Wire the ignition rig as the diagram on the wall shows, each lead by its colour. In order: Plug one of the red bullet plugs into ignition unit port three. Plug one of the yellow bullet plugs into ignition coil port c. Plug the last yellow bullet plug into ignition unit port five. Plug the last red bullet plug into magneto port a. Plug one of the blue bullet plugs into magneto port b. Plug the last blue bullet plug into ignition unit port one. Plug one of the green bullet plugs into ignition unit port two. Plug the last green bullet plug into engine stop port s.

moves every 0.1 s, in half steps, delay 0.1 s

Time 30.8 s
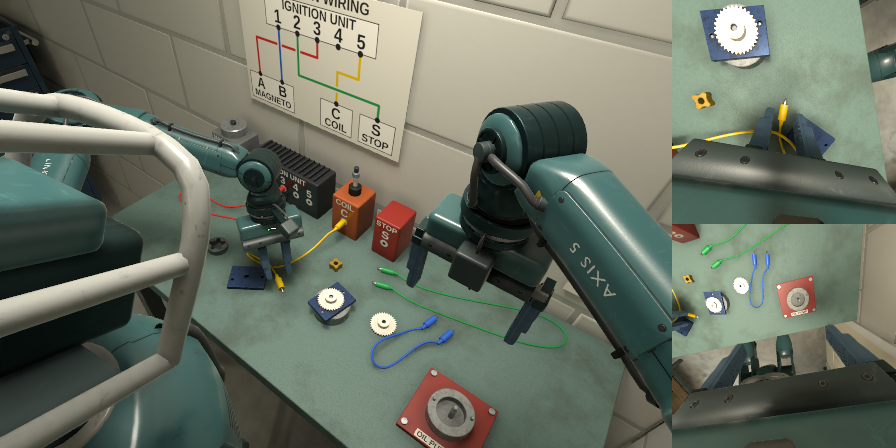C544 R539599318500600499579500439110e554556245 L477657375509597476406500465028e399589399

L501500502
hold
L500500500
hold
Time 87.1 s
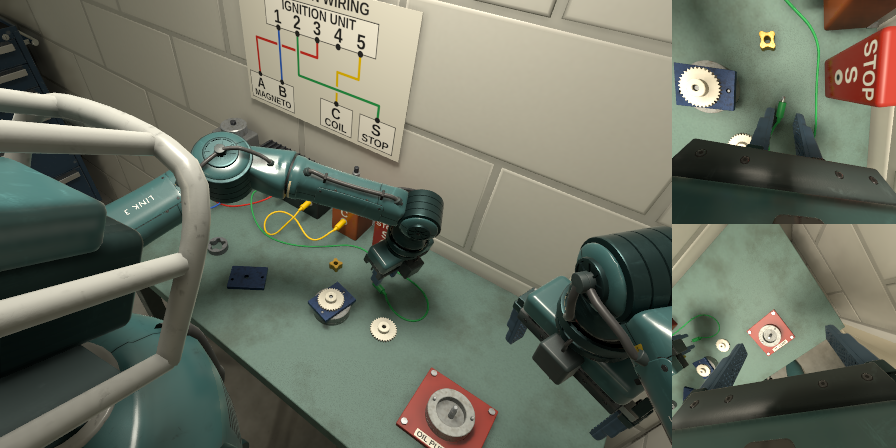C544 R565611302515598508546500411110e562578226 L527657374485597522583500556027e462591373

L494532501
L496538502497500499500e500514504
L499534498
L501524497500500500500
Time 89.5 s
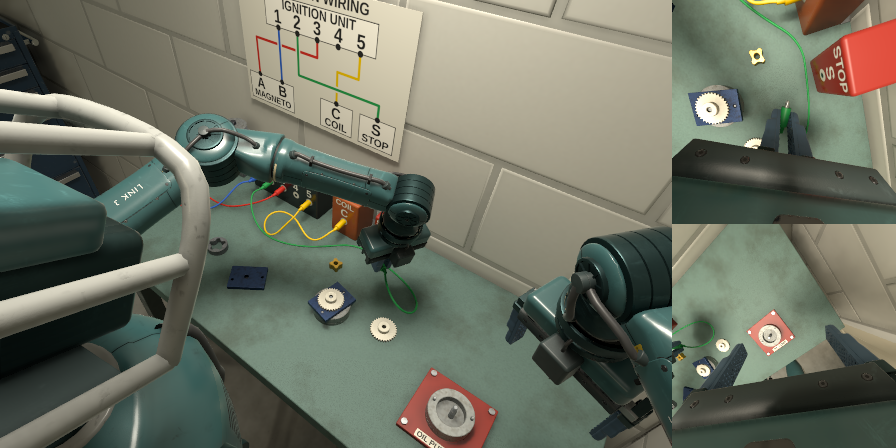C544 R565611302515598508546500411110e562578226 L525649376494597525597500524012e455585379

L490496515500570500500
L492498514500570500500e462498530
L492502514501568502500e464500526
L493508516500566500500e464506526
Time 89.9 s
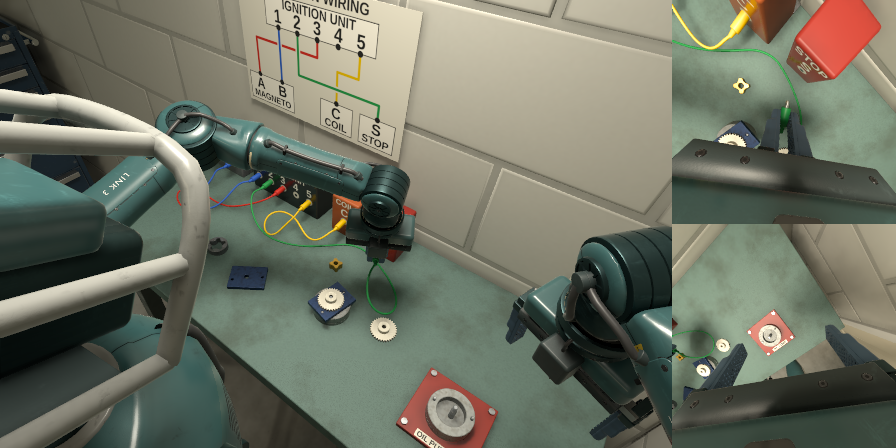C544 R565611302515598508546500411110e562578226 L523648379507597524596500472012e446585385

L499520519500560500500e470516524
L508536523500538500500
L513546523500516500500
L510532515
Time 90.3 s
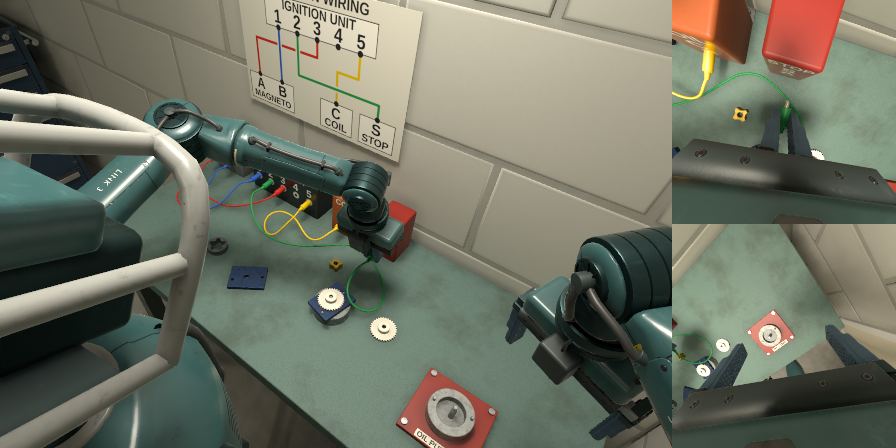C544 R565611302515598508546500411110e562578226 L524654383516597520580499439012e443590389

hold
L500500500
hold
hold
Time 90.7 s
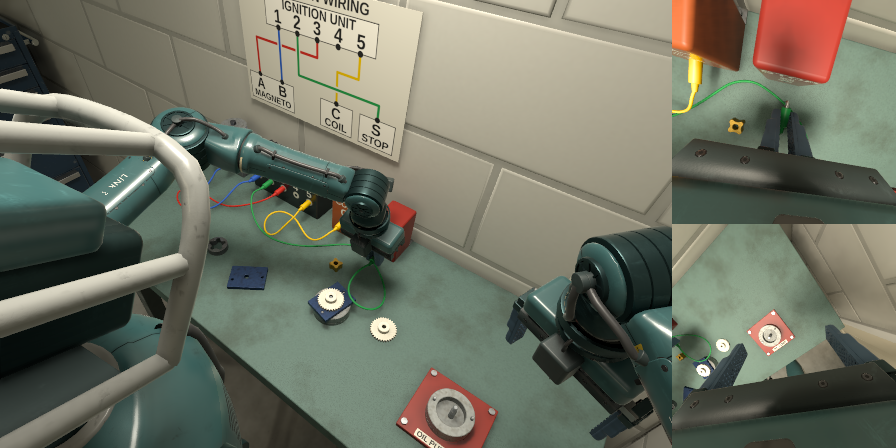C544 R565611302515598508546500411110e562578226 L524656385516597520579500439012e443591389

L501500513
L500498525
L505500525
L510500518
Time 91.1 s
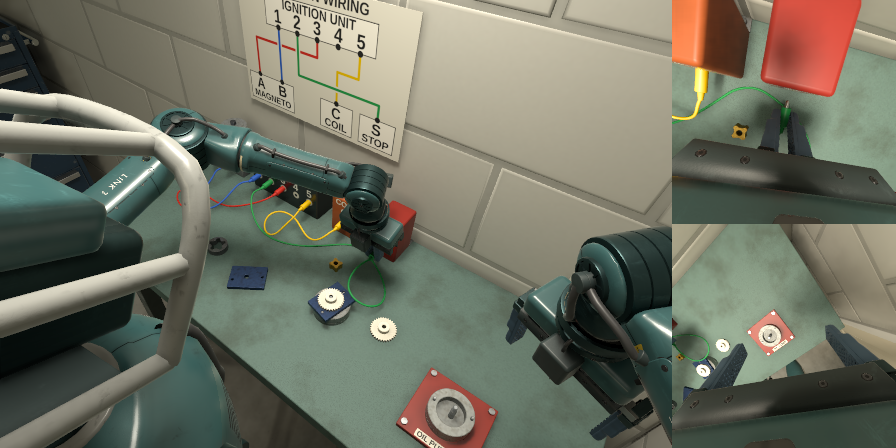C544 R565611302515598508546500411110e562578226 L525656389516597520579499439012e443592389

L513500516
L512498518
L515498524502500499500
L518496529505500497500
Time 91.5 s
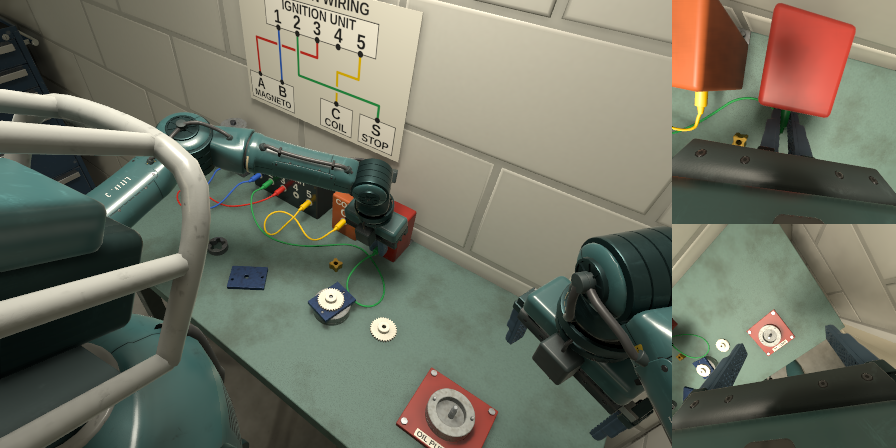C544 R565611302515598508546500411110e562578226 L527656392515597519579500438012e445593388

L514496526
L513496523
hold
hold
L506498511
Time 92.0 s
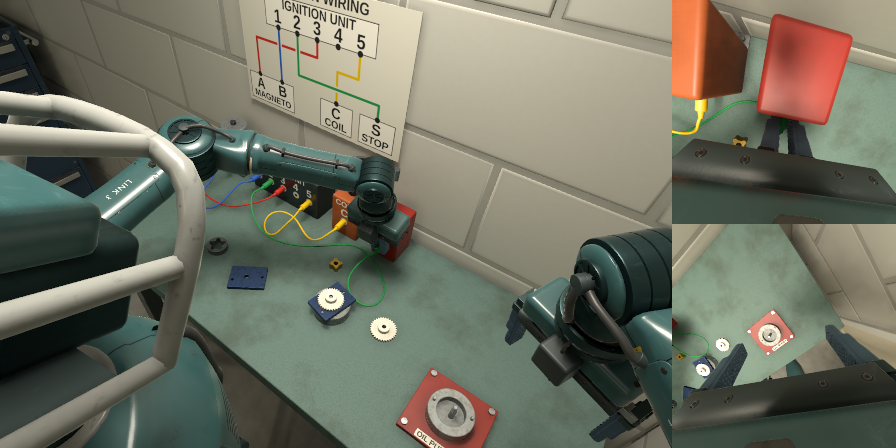C544 R565611302516598508546500411110e562578226 L528656392515597519579500438012e446594388

L498500501e489484504
L499500498e492488502
hold
hold
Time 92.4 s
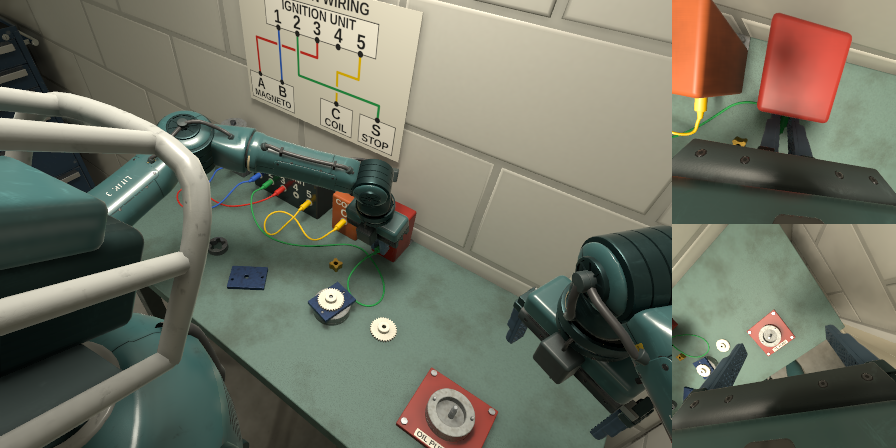C544 R565611302515598508546500411110e562578226 L528656392517596521579500439012e445592388

hold
L500498500500500500516
L501498502
hold
hold
